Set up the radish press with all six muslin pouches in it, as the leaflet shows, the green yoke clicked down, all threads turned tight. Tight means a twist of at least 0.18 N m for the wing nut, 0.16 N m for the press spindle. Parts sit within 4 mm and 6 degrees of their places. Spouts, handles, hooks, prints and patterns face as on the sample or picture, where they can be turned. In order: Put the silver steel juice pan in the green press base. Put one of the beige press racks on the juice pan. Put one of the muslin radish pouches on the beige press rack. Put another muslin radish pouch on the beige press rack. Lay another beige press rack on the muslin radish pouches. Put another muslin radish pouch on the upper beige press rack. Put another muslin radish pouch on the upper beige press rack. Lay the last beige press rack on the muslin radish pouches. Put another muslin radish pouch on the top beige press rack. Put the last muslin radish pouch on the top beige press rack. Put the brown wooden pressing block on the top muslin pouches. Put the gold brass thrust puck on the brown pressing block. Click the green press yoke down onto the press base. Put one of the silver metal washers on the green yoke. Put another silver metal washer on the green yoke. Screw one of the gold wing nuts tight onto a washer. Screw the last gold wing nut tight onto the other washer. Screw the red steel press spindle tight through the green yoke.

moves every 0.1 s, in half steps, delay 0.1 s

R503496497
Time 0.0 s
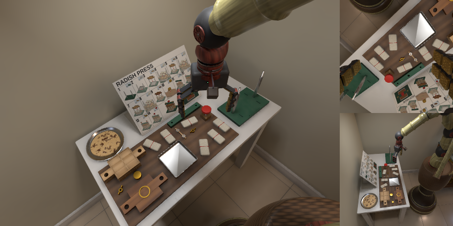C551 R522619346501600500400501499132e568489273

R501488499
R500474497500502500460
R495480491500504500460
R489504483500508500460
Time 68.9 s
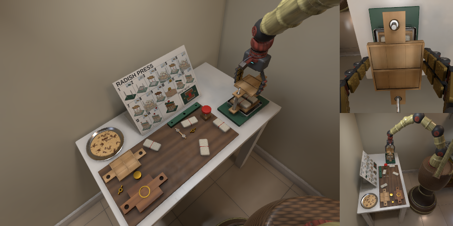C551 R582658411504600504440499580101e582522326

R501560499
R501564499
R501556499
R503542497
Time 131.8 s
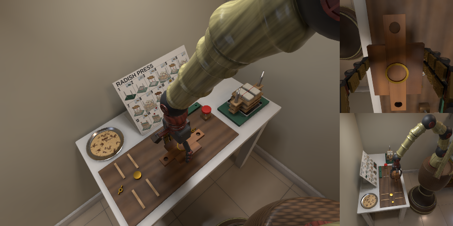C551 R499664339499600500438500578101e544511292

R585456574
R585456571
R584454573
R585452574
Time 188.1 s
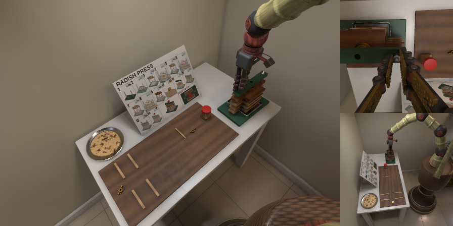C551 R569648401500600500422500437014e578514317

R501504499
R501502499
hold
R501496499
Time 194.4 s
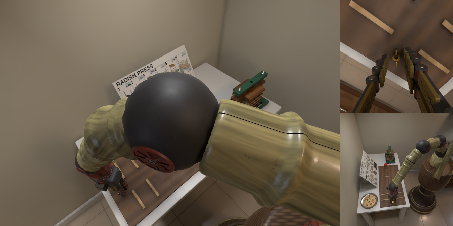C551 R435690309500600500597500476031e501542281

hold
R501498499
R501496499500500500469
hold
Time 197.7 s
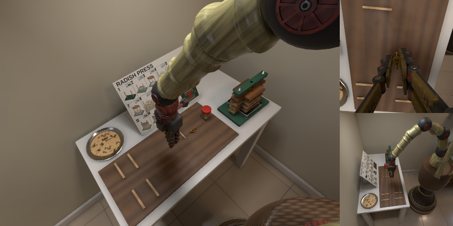C551 R493665349499600500570501429014e540516298

R597464566500534497500
R597464566500534497500
R595464567501534499500
R595462567501534499500
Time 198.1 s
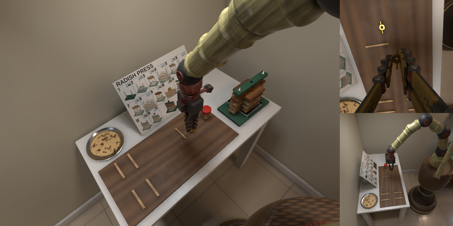C551 R513658363499600500551500414014e551512301

R595462565501536499500
R597464566501536499500
R597464566501534499500
R597464566499532499500
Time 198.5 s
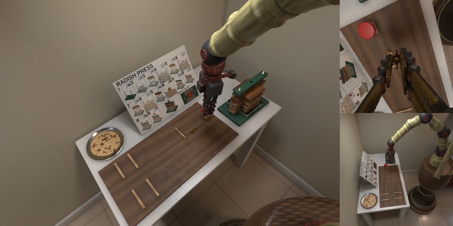C551 R532652377499600501529501404014e562510305

R597464566499532499500
R597464566501532499500
R597466566501532499500
R598472565501530499500
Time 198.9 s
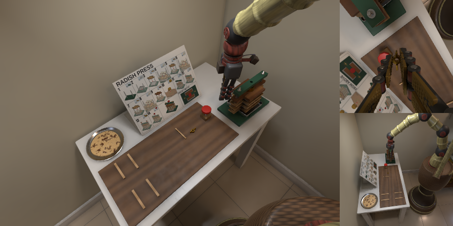C551 R551645391499600500506500400014e571510310

R598478567501528499500
R598486567501526499500
R598492567501526499500
R599494566501524499500
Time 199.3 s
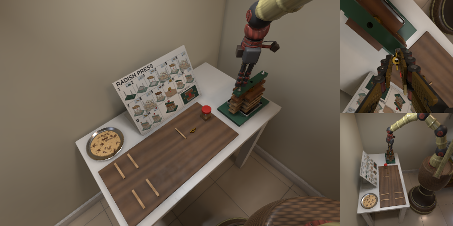C551 R571641404499600500486500401014e579513316

R599494566501522499500
R598492565501520499500
R591494560501518499500
R575498548501514499500
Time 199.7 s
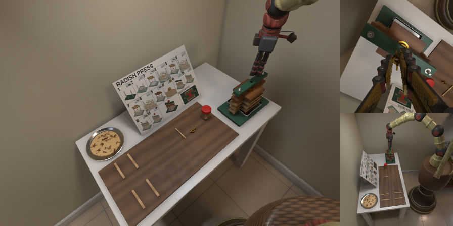C551 R590640418499600500470500405014e588520325

R555504536501510499500
R532510520
R514510509
R503506500
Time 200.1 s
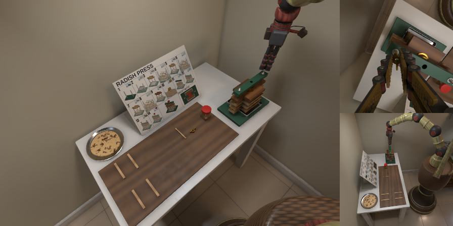C551 R603642427500600500463500407014e593526331

hold
hold
hold
hold
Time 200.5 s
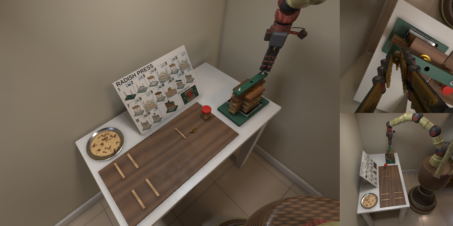C551 R603643427500600501463501407014e594526332

hold
R499496499
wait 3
R500498497
hold
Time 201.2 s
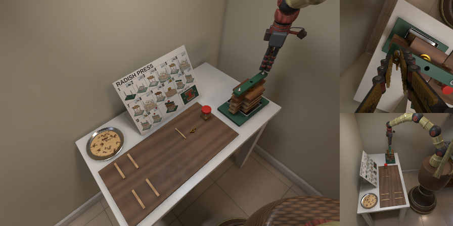C551 R603643427500600501463501407014e593526332

hold
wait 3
R504498496
R504502496
R503504494
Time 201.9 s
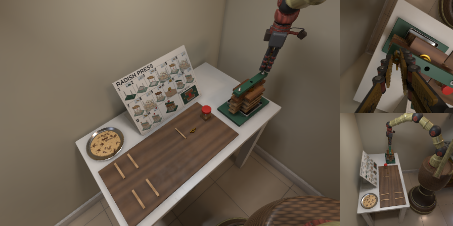C551 R603643427500600501463501407014e594527332

R502506496
R500506497
R500508497
R500508497
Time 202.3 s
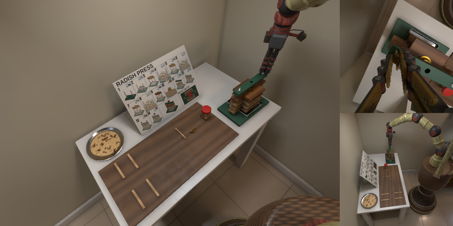C551 R603645427500600501463501407014e594527332

R501508499
R501508499
R501508499
R502508496
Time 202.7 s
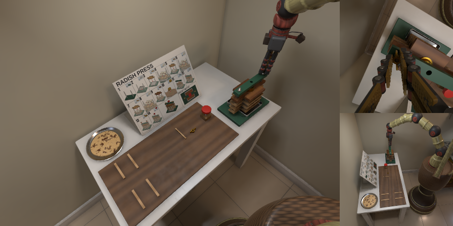C551 R603647427500600501463501407014e594528333

hold
R501496499
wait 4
R503496497
R503496497500508500500
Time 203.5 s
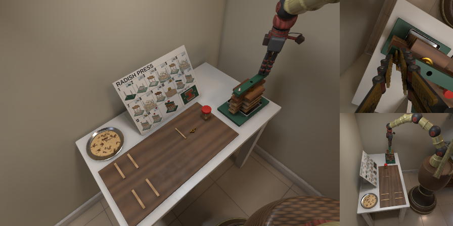C551 R603648427500600501463501407014e594529333

R503498497500534500500
R502498496500562500500
R502498496500590500500
R502498496500608503500
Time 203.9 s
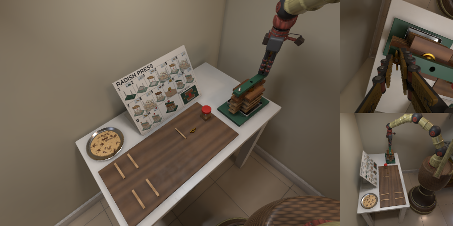C551 R603648427500600501444501417014e594529333

R502498496500618503500
R500498494499618501500
R499500496499618501500
R499500496500618503500
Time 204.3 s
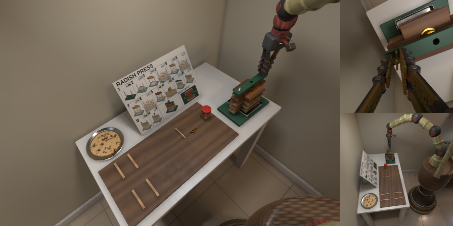C551 R603648427500600501402501481014e594528333

R497500497500618503500
R497500497500618503500
R497500497500618503500
R499500499500620503500
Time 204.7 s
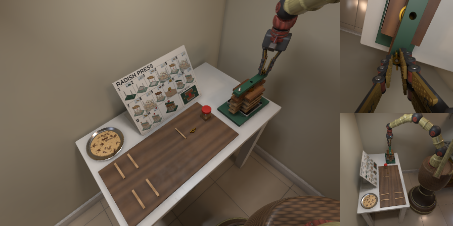C551 R603648427501600501420500560014e594528333

R497498500500620503500
R497498500500618503500
R497498500500618503500
R499498501501618501500
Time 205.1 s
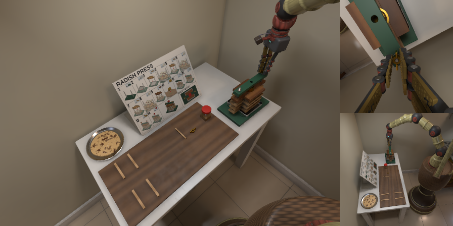C551 R603648426501600500490500600014e593529333

R499498501501618501500
R499498501501618501500
R500498503501618501500
R500498503501612501500
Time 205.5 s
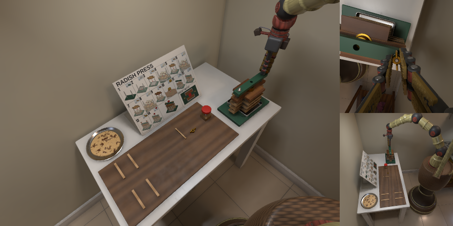C551 R603648427501600500567500575014e594529333

R500498503501596501500
R501498501501572501530
R501498501501540501500
hold
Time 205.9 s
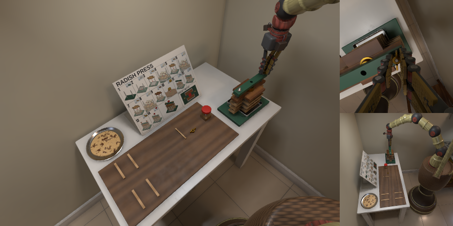C551 R603648427501600500599499517014e593529334

hold
hold
hold
hold
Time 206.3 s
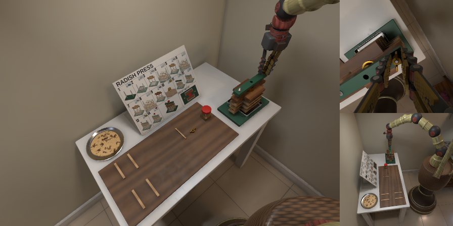C551 R603649427500600500599500510023e594529334

hold
R500496497
hold
hold
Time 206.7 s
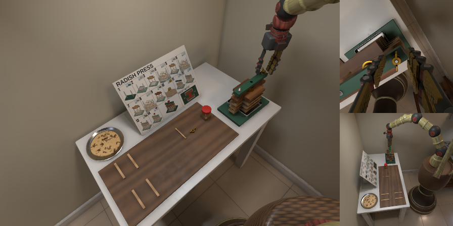C551 R603648427500600501599500511044e594529333

hold
hold
R500496497500470500500
R502496496500438500500
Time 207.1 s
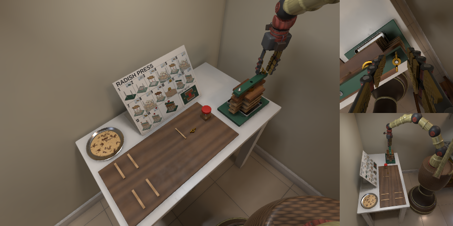C551 R603649427500600500599500512044e594529334

R502496496501406499500
R502496496501388499500
R500494497501376499500
R502496496500374500500
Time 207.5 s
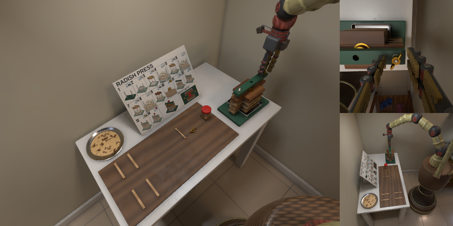C551 R603648427500600501570499572044e594529333

R502496496500374500500
R502498496500374500500
R500496497501372499500
R500496497501372499500
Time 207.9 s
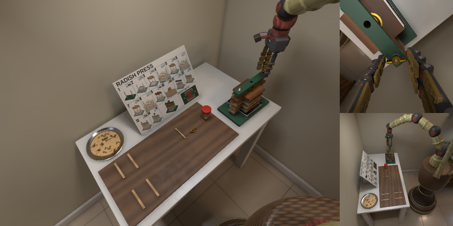C551 R603648427500600501488499599044e594529333

R501496499501372499500
R501496499500374500500
R501496499500374500500
R501496499501374499500
